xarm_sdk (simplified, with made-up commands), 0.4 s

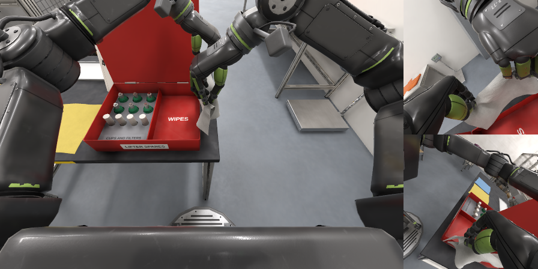R 385 -15 215, -1 1 -100, 1 100 1, 0, tips 15 38 125, 22 51 126, 5 51 126, -12 47 122, -28 49 110. L 539 -14 215, 0 0 -100, 0 100 0, 0, tips 17 -45 121, 18 -56 127, 3 -43 123, -12 -47 122, -28 -49 109. Base. Head 0 55. Camera 96 -2 471, 57 0 -82, 0 -100 0
right.set_servo_cartesian([385.1, -15.3, 215.3, 179.6, -0.3, 179.5])
right.set_gripper_position(0)
right.move_thumb(14.6, 37.8, 125.1)
right.move_index(21.9, 50.6, 125.8)
right.move_middle(4.9, 50.8, 125.5)
right.move_ring(-12.0, 46.7, 121.9)
right.move_little(-27.8, 48.8, 109.5)
left.set_servo_cartesian([538.7, -14.1, 214.8, -179.8, 0.1, -179.9])
left.set_gripper_position(0)
left.move_thumb(16.7, -45.0, 121.4)
left.move_index(18.0, -55.8, 126.7)
left.move_middle(3.4, -43.3, 123.2)
left.move_ring(-12.4, -46.9, 121.6)
left.move_little(-27.7, -49.2, 109.3)
base.move(0.0, 0.0, 0.0)
head.move(0.0, 55.1)

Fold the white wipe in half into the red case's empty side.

right.set_servo_cartesian([385.2, -15.7, 215.3, 179.6, -0.3, 179.6])
right.move_thumb(19.3, 70.6, 109.4)
right.move_index(18.8, 31.4, 117.0)
right.move_middle(4.7, 42.0, 121.1)
right.move_ring(-12.0, 46.5, 121.8)
right.move_little(-27.8, 48.7, 109.5)
left.set_servo_cartesian([539.0, -14.6, 214.7, -179.7, 0.1, -179.9])
left.move_thumb(18.6, -64.7, 111.3)
left.move_index(19.7, -34.6, 117.8)
left.move_middle(4.6, -38.7, 120.4)
left.move_ring(-12.4, -47.4, 121.5)
left.move_little(-27.6, -49.2, 109.3)
base.move(0.1, -16.2, 0.0)
head.move(0.1, 55.0)
